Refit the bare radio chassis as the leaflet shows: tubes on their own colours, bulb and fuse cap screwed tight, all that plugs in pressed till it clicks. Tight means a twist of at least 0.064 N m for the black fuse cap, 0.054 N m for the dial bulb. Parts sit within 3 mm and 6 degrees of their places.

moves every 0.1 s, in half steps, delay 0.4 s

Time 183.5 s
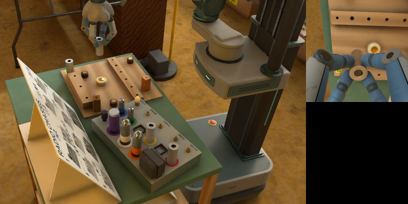C541 R461678544500600499472499404023t500481657i522500657m500523658r480500657e515622583

R544494396500492500500
R544500395500494500500
R546500395500494500500
R545502397499492502500
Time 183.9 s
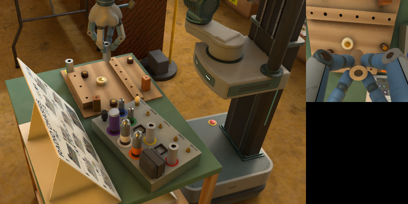C541 R470672523500600499476499403023t500481657i522500657m500523658r480500657e517615571

R544504396499492502500
R543508398498494499500
R542512402498494499500
R538516412t500517492i474501485m501471484r524501486
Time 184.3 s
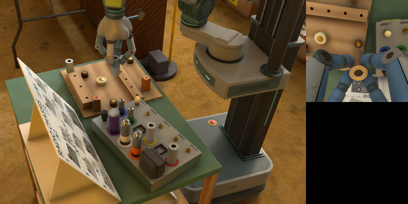C541 R479671501500600500481500402023t500481657i522500657m500523658r480500657e518614558

R528520436499496502500
R517522457
R506516481i474501485m501471484r524501486
R502506494498498499500i474501485m501471484r524501486
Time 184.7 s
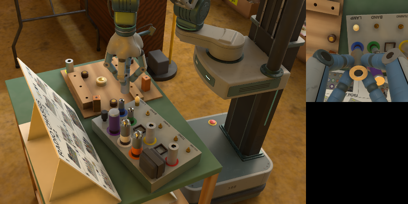C541 R488673480501600500486500401023t500481657i522500657m500523658r480500657e519616542

Ri474501485m501471484r524501486
R500498500i474501485m501471484r524501486
Ri474502485m501471484r524502486
Ri474502485m501471484r524502486
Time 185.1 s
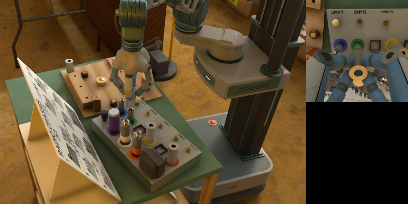C541 R493677470500600500488500401023t500481657i522500657m500523658r480500657e519621534

R500502500i474502485m501471484r524502486
R502504501501500503500i474502485m501471484r524502486
R502512501i474502484m501471483r524502486
R502520501i474502484m501471483r524502486
